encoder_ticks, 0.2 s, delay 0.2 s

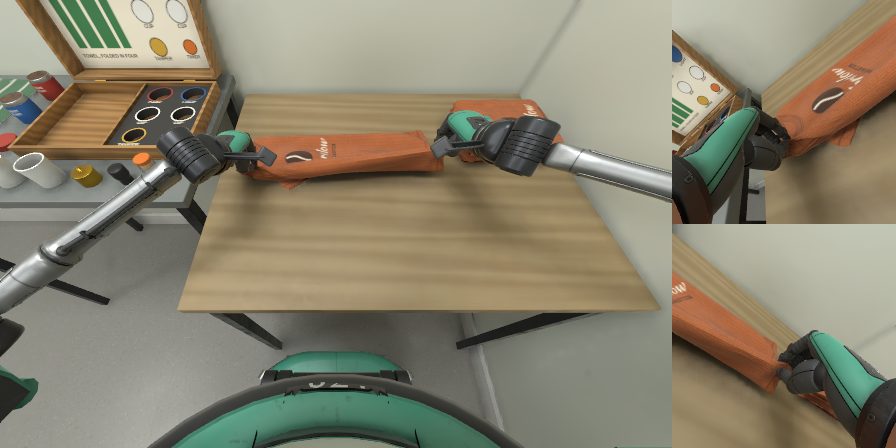R joints 74 69 -83 118 -158 50 -109, 562 -231 86, 32 1 -95, 95 5 32, 0, tips 17 47 122, 22 60 126, 3 54 125, -12 50 122, -27 52 109. L joints 34 48 -40 116 18 -68 50, 547 196 45, 20 1 -98, -98 -1 -20, 0, tips 16 -53 118, 21 -63 126, 3 -53 123, -12 -53 122, -27 -55 109. Torso joints 234. Base. Head 0 50. Camera 134 0 470, 53 0 -85, 0 -100 0
2885,2828,1105,3390,251,2618,811,0,17,47,122,22,60,126,3,54,125,-12,50,122,-27,52,109,2437,2595,1595,3365,2251,1277,2622,0,16,-53,118,21,-63,126,3,-53,123,-12,-53,122,-27,-55,109,234,0,0,2048,2049,2618

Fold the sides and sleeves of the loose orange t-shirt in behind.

2831,2849,1134,3380,185,2510,812,0,22,81,99,19,31,113,4,44,119,-12,50,122,-27,52,109,2411,2600,1593,3370,2204,1310,2645,0,20,-77,101,20,-35,114,4,-45,119,-12,-53,122,-27,-55,109,234,0,0,2048,2049,2618
